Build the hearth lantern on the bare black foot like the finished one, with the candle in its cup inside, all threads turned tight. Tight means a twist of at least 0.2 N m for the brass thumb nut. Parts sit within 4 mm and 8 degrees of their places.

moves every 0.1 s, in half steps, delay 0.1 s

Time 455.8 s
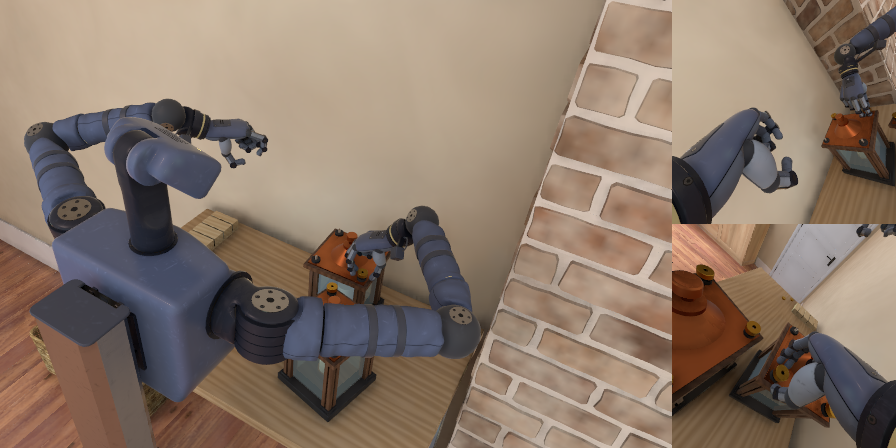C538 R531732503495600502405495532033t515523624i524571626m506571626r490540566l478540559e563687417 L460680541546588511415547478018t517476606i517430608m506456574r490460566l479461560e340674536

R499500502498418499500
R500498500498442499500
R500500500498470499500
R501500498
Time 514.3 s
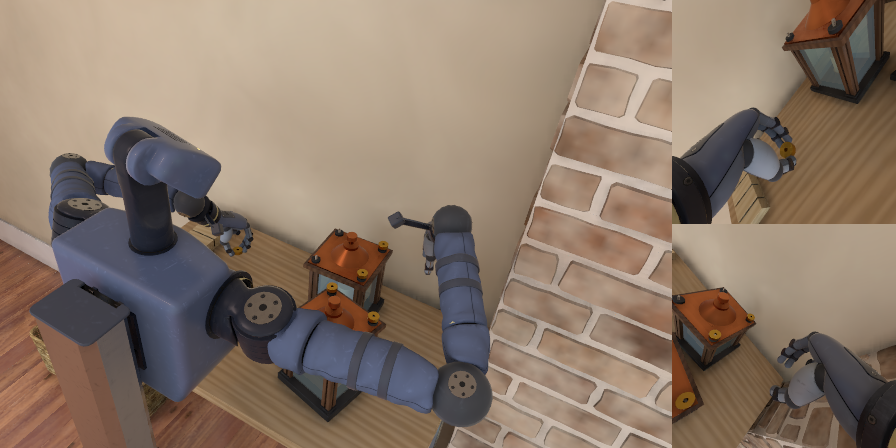C538 R563700480501600505518495598037t515521625i523572625m506573625r490540566l479539559e557677377 L451746535504600503421505439019t516470624i524436625m507437625r490459557l479462554e348696539

L589458471500494500500e618494535
L589458471e615490526
L588456468502496501500
L587454470502496501500
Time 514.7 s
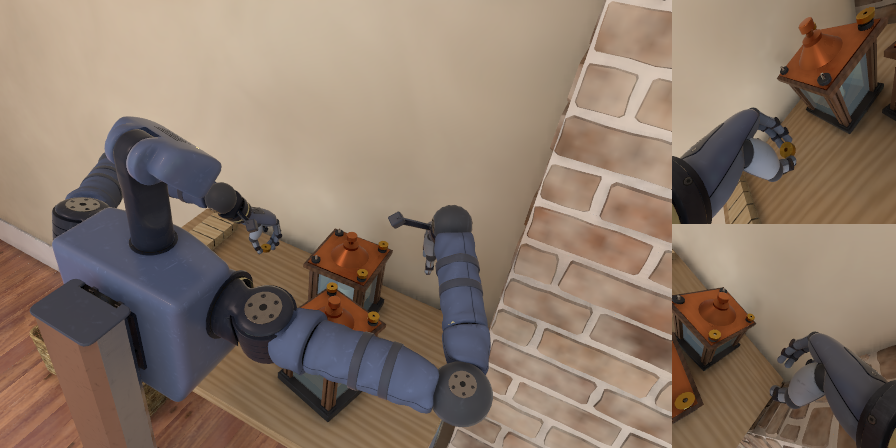C538 R563700480501600505518495598037t515521625i523572625m506573625r490540566l479539559e557677377 L473736528503600504423504436019t516470624i524436625m507437625r490459557l479462554e381695548

L589456471500494500500
L589458471
L583462472501496498500e598474485
L573472475501496498500
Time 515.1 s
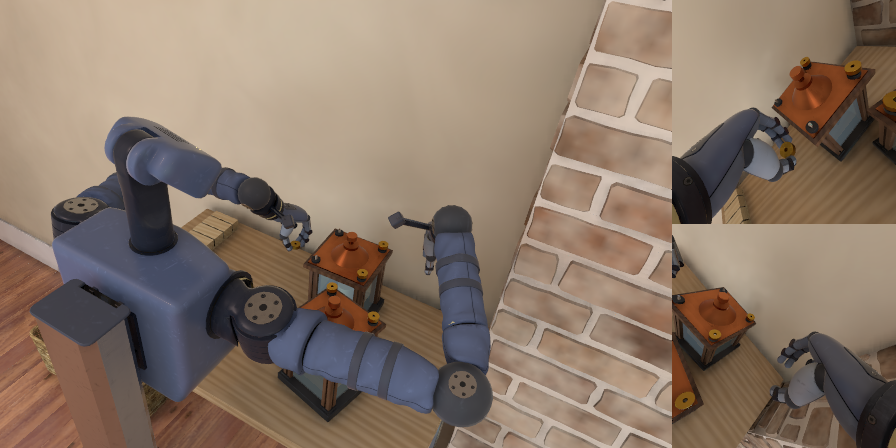C538 R563700480501600505519495598037t515521625i523572625m506573625r490540566l479539559e557677377 L490727522502600504425504434019t516470624i524436625m507437625r490459557l479462554e399692547

L557490480
L540504487500498500500
L519514494
L503516500
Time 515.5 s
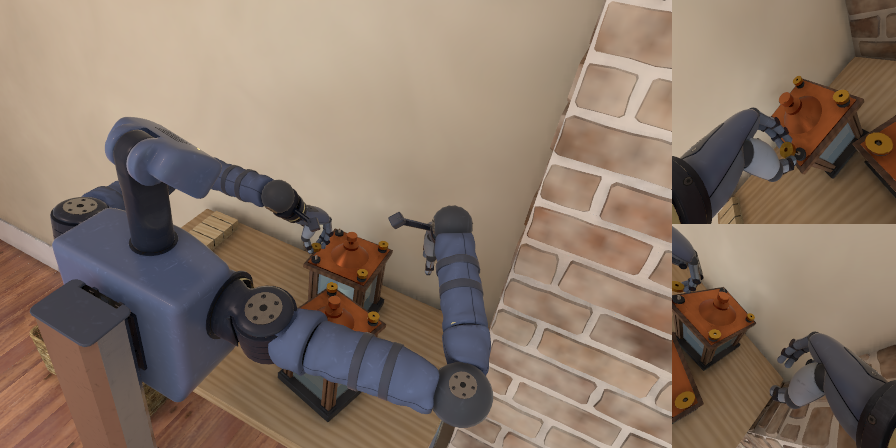C538 R563700480501600505518495598037t515521625i523572625m506573625r490540566l479539559e557677377 L501727518502600504427504432019t516470624i524436625m507437625r490459557l479462554e414690543

L497510500
hold
hold
hold
hold
